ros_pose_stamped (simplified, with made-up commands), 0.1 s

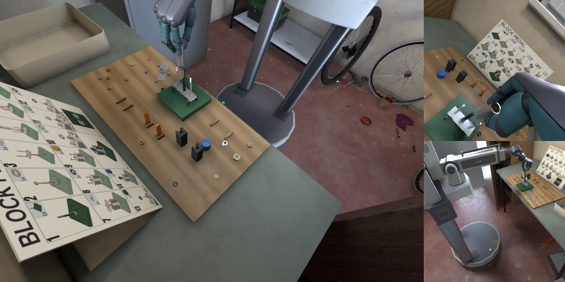R 642 -145 1010, 0 0 -100, 100 0 0, 14, tips 15 32 122, 24 61 123, 6 60 123, -8 28 64, -17 31 56. Base. Camera 989 154 1325, -46 -21 -86, -57 82 11
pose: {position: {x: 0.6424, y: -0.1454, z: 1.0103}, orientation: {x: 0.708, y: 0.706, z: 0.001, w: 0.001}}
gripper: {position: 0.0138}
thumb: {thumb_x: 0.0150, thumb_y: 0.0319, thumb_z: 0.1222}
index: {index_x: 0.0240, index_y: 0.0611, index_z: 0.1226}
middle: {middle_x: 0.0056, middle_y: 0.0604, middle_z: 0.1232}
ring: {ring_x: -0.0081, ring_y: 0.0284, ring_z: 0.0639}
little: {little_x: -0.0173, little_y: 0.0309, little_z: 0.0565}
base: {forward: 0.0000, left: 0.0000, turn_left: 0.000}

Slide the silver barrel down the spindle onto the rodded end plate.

pose: {position: {x: 0.6423, y: -0.1371, z: 1.0073}, orientation: {x: 0.708, y: 0.706, z: 0.001, w: 0.001}}
gripper: {position: 0.0004}
thumb: {thumb_x: 0.0160, thumb_y: 0.0452, thumb_z: 0.1179}
index: {index_x: 0.0225, index_y: 0.0556, index_z: 0.1211}
middle: {middle_x: 0.0056, middle_y: 0.0524, middle_z: 0.1192}
ring: {ring_x: -0.0081, ring_y: 0.0285, ring_z: 0.0630}
little: {little_x: -0.0164, little_y: 0.0309, little_z: 0.0579}
